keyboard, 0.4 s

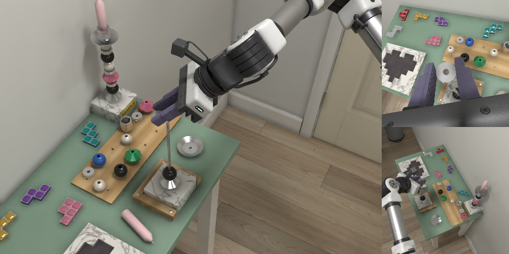R -55 700 652, -73 69 2, 3 0 100, 26. Camera 977, 1 75 66, 100 -1 0

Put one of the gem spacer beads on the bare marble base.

> d9 f1 x8
